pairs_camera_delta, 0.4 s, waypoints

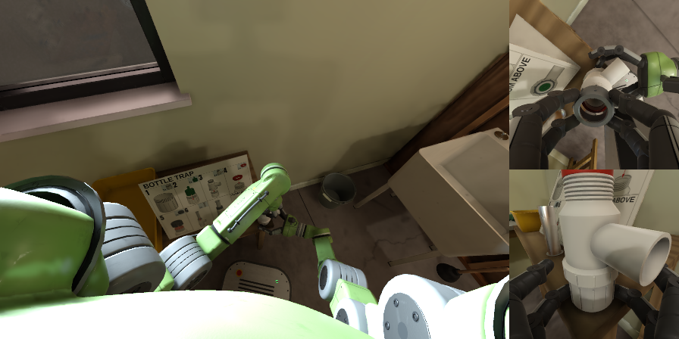R 48 222 858, -92 -24 31, 37 -79 48, 98, tips 19 -56 146, 18 58 146, -18 29 144, -18 -35 147. L 43 153 745, -6 50 87, 85 49 -22, 32, tips 19 24 146, 18 -25 146, -18 -25 146, -18 23 146. Base. Camera 1675, 0 -53 -85

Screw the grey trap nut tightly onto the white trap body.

R: position x=-1 y=+0 z=+1 rotation rx=-0.6 ry=-0.1 rz=+0.6 grip=-1 thumb thumb_x=+0 thumb_y=-1 thumb_z=+0 index index_x=+0 index_y=+1 index_z=-1 middle middle_x=+0 middle_y=-45 middle_z=-22 ring ring_x=+0 ring_y=+51 ring_z=-25 | L: position x=+0 y=+5 z=+9 grip=-15 thumb thumb_x=+0 thumb_y=-17 thumb_z=-6 index index_x=+2 index_y=+23 index_z=-8 middle middle_x=+2 middle_y=+24 middle_z=-8 ring ring_x=+2 ring_y=-24 ring_z=-9 | base forward=+0 left=+0 turn_left=+0.0
